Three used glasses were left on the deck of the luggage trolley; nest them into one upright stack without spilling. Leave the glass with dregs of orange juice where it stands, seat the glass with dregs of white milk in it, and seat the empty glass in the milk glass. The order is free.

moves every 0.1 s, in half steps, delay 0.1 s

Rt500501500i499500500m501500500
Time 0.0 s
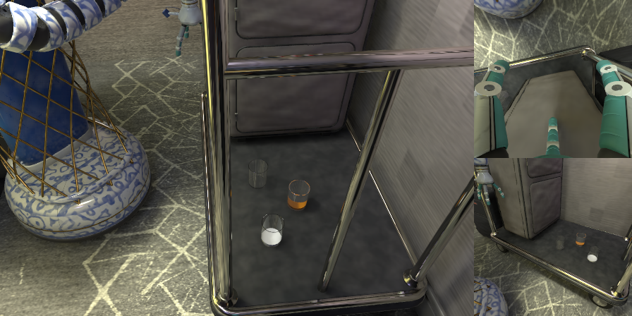C545 R456677585500600500560500580142t500418647i571541647m429541647e401614552

R492502491t500512500i490494500m510494500
R486506476501500497500
R477510453500500496500t500511499i491495499m509495499e437522519
R469514432499500494500t500507499i491495499m509495499e419530524
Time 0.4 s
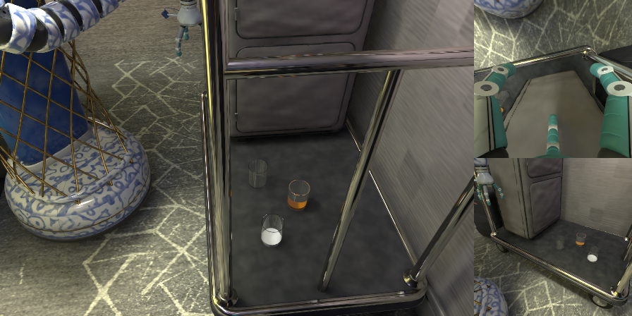C545 R454678582501600501560499580124t500430647i561535647m439535647e395616552

R467516415498500492500t500506500i490495500m510495500e415534525
R464520403498500492500t500505500i490494500m510494500
R468518394497500490500t500506500i495497500m505497500
R472520384495500491500t500507500i496497500m504497500
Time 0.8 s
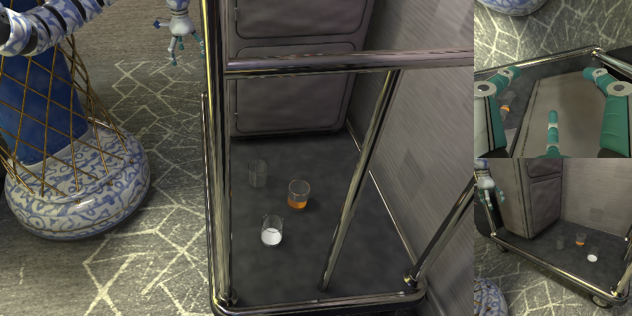C545 R449681566506600501559495580103t500438647i550529647m450529647e381621555

R481516377495500491500t500507500
R493514374497502490500t500501501i491495500m509495500
R505510374496500489500t500502500i499499500m501499500
R517506374496500489500i495498500m505498500e506538462
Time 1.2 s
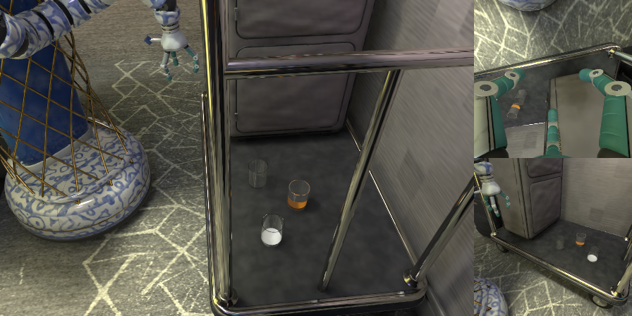C545 R447683547510599501560493580092t500442647i546526647m454526647e376624553

R526502374496500489500t500503500i503502500m497502500e522538455
R536500375496500489500
R544496377497500488500t500501500
R549498381498500489500
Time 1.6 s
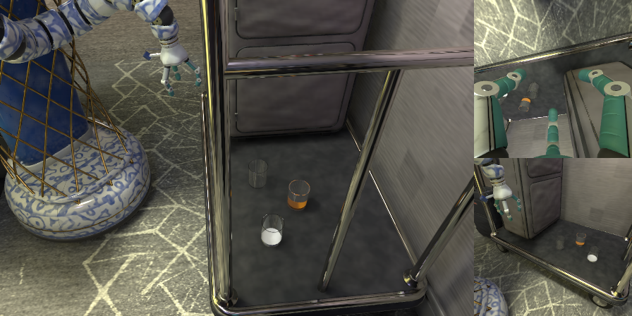C545 R453684523518598499559490580093t500445647i547527647m453527647e380630543

R554496383498500489500
R560494384498502489500
R563492386498500489500e560506432
R567490389498500489500e561504430
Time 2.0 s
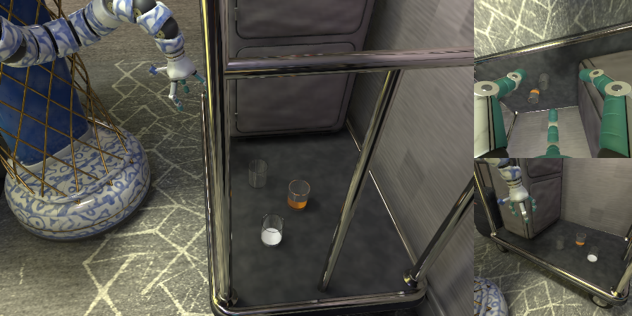C545 R463683503523597499558487580094t500445647i547528647m453528647e390633531

R571488391498500489500e561502427
R572488393497502488500e562502424
R574488396498500489500e560500421
R575488398498500489500e561500418
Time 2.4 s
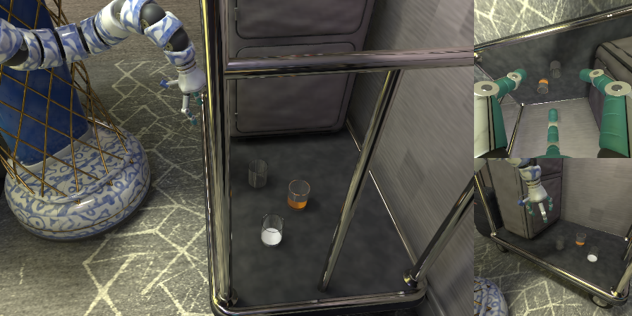C545 R476681484529596498557484580094t500445647i547528647m453528647e402633518

R578486399498500489500e561498413
R580484400499500487500e559498410
R583482400499500487500e557496407
R582484403499500487500
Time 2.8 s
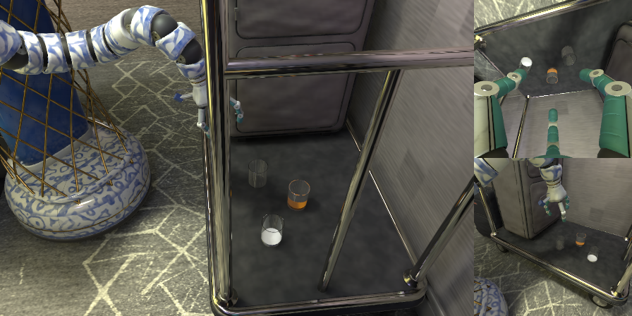C545 R488680469534594497557482580094t500445647i547528647m453528647e410633507

R582484403500500488500
R582486406499500491500
R583484405
R586480406500500496500
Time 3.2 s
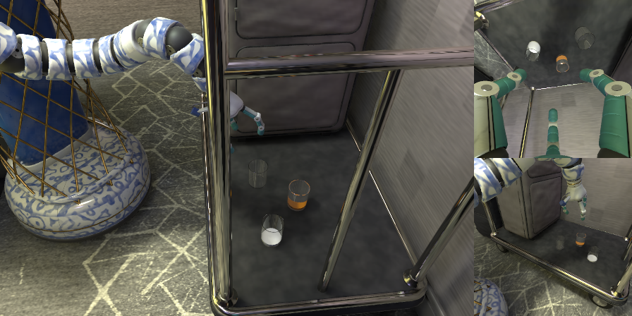C545 R503677452539592497556479580094t500445647i547528647m453528647e420632489

R586480406
R582482410
R576482416
R565486429
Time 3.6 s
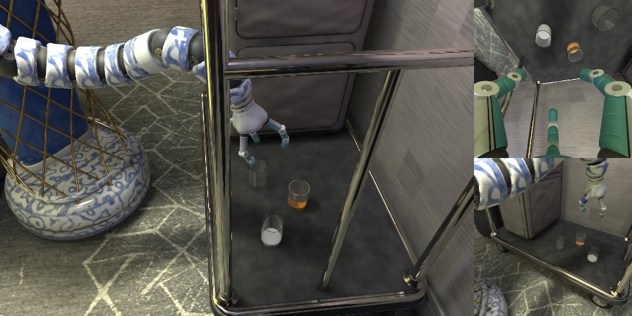C545 R519675434539592497556479580094t500445647i547528647m453528647e432625461

R553486444
R538490462
R524492474
R514496487
